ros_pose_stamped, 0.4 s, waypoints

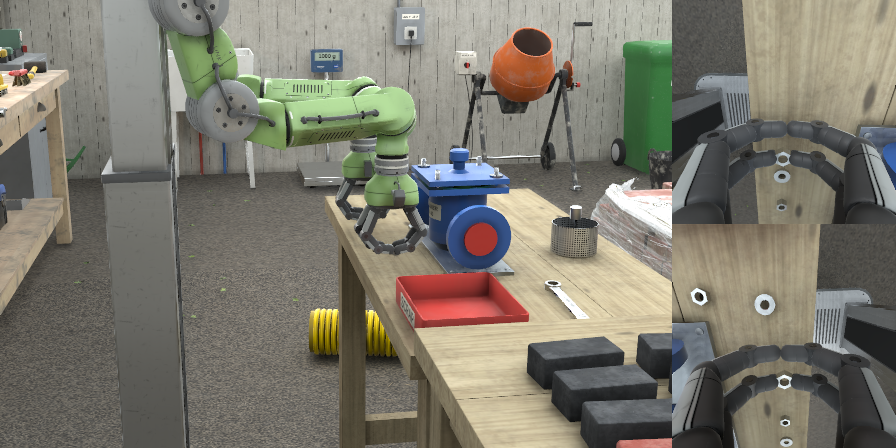R 316 -123 838, 0 0 -100, -100 1 0, 0, tips 18 -10 128, 18 5 126, -18 14 130, -18 -14 130. L 320 168 824, 0 0 -100, 100 -1 0, 0, tips 18 9 128, 18 -5 126, -18 -15 130, -18 13 130. Base. Camera 0 -1634 1315, 14 95 -26, 99 -14 -1
right_pose: {position: {x: 0.3159, y: -0.1230, z: 0.8377}, orientation: {x: 0.703, y: -0.711, z: -0.001, w: 0.002}}
right_gripper: {position: 0.0000}
right_thumb: {thumb_x: 0.0183, thumb_y: -0.0101, thumb_z: 0.1275}
right_index: {index_x: 0.0184, index_y: 0.0048, index_z: 0.1263}
right_middle: {middle_x: -0.0184, middle_y: 0.0141, middle_z: 0.1301}
right_ring: {ring_x: -0.0184, ring_y: -0.0139, ring_z: 0.1301}
left_pose: {position: {x: 0.3198, y: 0.1677, z: 0.8244}, orientation: {x: -0.709, y: -0.705, z: 0.000, w: 0.000}}
left_gripper: {position: 0.0000}
left_thumb: {thumb_x: 0.0184, thumb_y: 0.0094, thumb_z: 0.1275}
left_index: {index_x: 0.0184, index_y: -0.0047, index_z: 0.1263}
left_middle: {middle_x: -0.0184, middle_y: -0.0147, middle_z: 0.1297}
left_ring: {ring_x: -0.0184, ring_y: 0.0133, ring_z: 0.1299}
base: {forward: 0.0000, left: 0.0000, turn_left: 0.000}

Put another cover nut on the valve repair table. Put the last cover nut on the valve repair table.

right_pose: {position: {x: 0.3159, y: -0.1233, z: 0.7991}, orientation: {x: 0.704, y: -0.711, z: 0.001, w: -0.001}}
right_gripper: {position: 0.0026}
right_thumb: {thumb_x: 0.0183, thumb_y: -0.0127, thumb_z: 0.1284}
right_index: {index_x: 0.0184, index_y: 0.0087, index_z: 0.1279}
right_middle: {middle_x: -0.0184, middle_y: 0.0090, middle_z: 0.1276}
right_ring: {ring_x: -0.0184, ring_y: -0.0089, ring_z: 0.1276}
left_pose: {position: {x: 0.3194, y: 0.1679, z: 0.7982}, orientation: {x: -0.709, y: -0.705, z: -0.001, w: -0.001}}
left_thumb: {thumb_x: 0.0184, thumb_y: 0.0119, thumb_z: 0.1285}
left_index: {index_x: 0.0184, index_y: -0.0077, index_z: 0.1268}
left_middle: {middle_x: -0.0184, middle_y: -0.0087, middle_z: 0.1267}
left_ring: {ring_x: -0.0184, ring_y: 0.0072, ring_z: 0.1269}
base: {forward: -0.0002, left: 0.0001, turn_left: 0.000}
